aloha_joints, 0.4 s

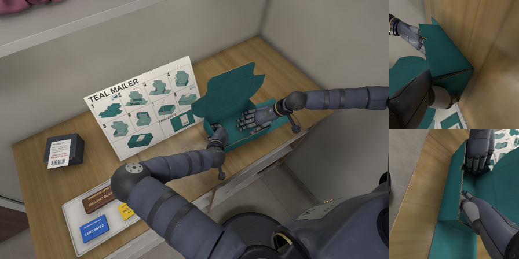R joints 69 49 -96 102 69 -42 -19, 510 -164 7, 15 -20 -97, 30 94 -14, 28, tips 56 104 74, 27 144 96, 4 150 105, -18 145 98, -40 123 85. L joints 83 33 -124 110 -2 -43 33, 541 74 26, 73 20 -65, -16 98 12, 8, tips 16 -42 124, 21 -64 125, 4 -64 125, -12 -67 121, -28 -62 109. Torso joints 758. Base. Camera 146 311 870, 47 -19 -86, -39 -92 -1
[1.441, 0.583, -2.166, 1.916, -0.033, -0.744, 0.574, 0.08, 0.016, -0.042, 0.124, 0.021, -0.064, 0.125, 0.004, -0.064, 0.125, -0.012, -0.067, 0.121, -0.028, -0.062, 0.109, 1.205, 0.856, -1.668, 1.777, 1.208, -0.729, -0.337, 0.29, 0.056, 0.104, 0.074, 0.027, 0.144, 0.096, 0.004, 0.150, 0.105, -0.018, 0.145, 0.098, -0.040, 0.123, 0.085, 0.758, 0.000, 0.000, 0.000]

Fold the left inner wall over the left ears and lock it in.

[1.333, 0.603, -2.172, 1.876, -0.247, -0.786, 0.631, 0.00, 0.015, -0.047, 0.123, 0.021, -0.063, 0.125, 0.004, -0.064, 0.125, -0.012, -0.067, 0.121, -0.027, -0.062, 0.109, 1.248, 0.741, -1.708, 1.700, 1.181, -0.922, -0.259, 0.17, 0.056, 0.103, 0.074, 0.027, 0.144, 0.096, 0.005, 0.146, 0.109, -0.018, 0.145, 0.098, -0.040, 0.123, 0.085, 0.756, 0.000, 0.000, -0.002]
